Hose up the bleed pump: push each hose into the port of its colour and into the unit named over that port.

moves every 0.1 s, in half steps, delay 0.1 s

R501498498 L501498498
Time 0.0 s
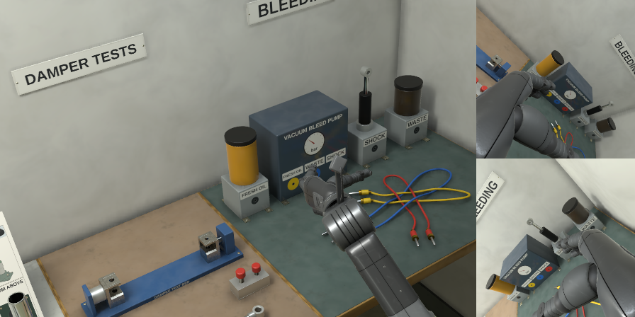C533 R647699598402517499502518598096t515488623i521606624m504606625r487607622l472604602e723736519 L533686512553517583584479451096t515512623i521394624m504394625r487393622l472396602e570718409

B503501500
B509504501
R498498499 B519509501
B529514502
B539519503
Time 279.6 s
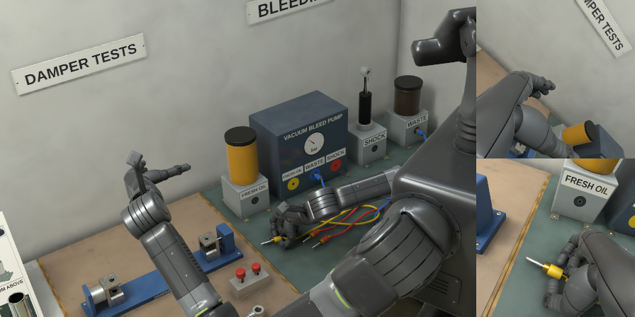C533 R501783575466593489463497593011t517528606i517566608m506543574r490540566l478539560e605723566 L442686529549517585587479454096t515512623i521394624m504394625r487393622l472396602e483718428

hold
hold
hold
Rt500499500
hold
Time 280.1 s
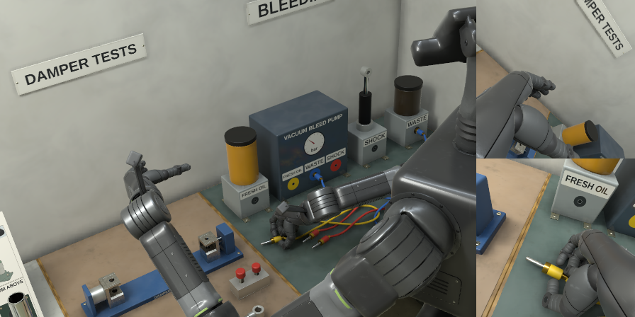C533 R501783575466593489463497593011t517528606i517566608m506543574r490540566l478539560e605723566 L442686529549517585587479454096t515512623i521394624m504394625r487393622l472396602e483718428

hold
hold
Rt500500501
hold
hold
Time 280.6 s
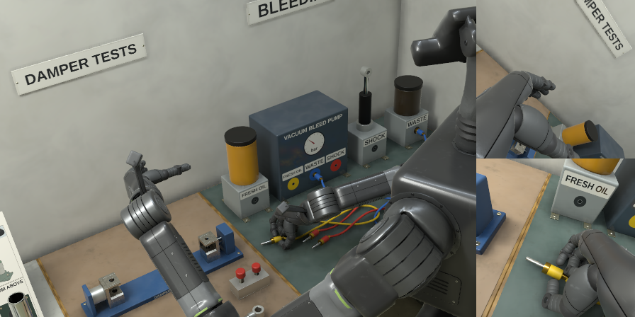C533 R501783575466593489463497593012t517528606i517566608m506543574r490540566l478539560e605723566 L442686529549517585587479454096t515512623i521394624m504394625r487393622l472396602e483718428

hold
hold
hold
hold
hold
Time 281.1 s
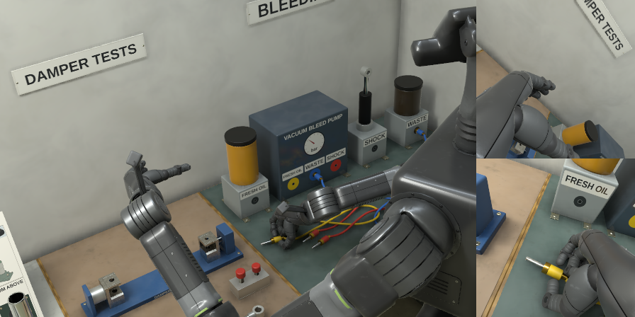C533 R501783575466593489463497593011t517528606i517566608m506543574r490540566l478539560e605723566 L442686529549517585587479454096t515512623i521394624m504394625r487393622l472396602e483718428

hold
hold
Rt500499501
hold
hold
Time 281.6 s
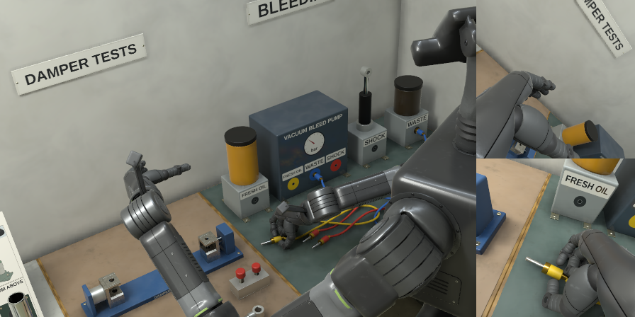C533 R501783575466593489463497593011t517528606i517566608m506543574r490540566l478539560e605723566 L442686529549517585587479454096t515512623i521394624m504394625r487393622l472396602e483718428

hold
hold
hold
hold
hold
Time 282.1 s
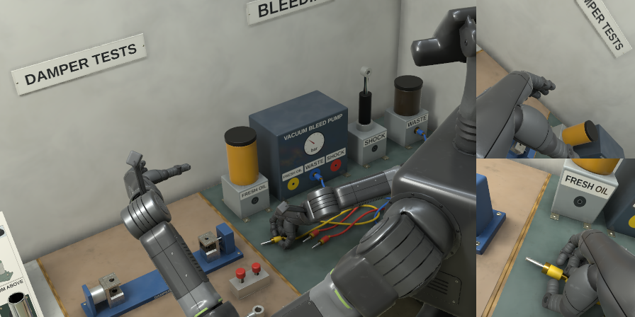C533 R501783575466593489463497593012t517528606i517566608m506543574r490540566l478539560e605723566 L442686529549517585587479454096t515512623i521394624m504394625r487393622l472396602e483718428

hold
hold
hold
Rt501500501
hold
